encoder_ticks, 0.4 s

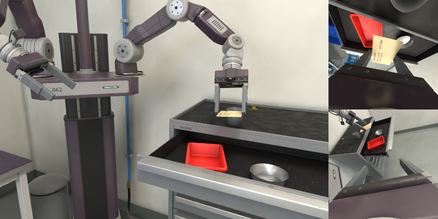R joints 20 17 139 74 55 39, 372 -80 274, 29 73 -61, 88 -46 -12, 110. L joints 48 49 81 47 53 62, 493 447 198, 51 -30 -81, 61 79 8, 76. Torso joints 771. Camera 1178 -6 403, -92 30 -25, 31 95 0
2275,2240,3628,2891,2679,2490,110,2599,2608,2971,2583,2647,2754,76,771

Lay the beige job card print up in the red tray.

2276,2241,3628,2890,2680,2490,110,2501,2645,3095,2715,2475,2740,74,771
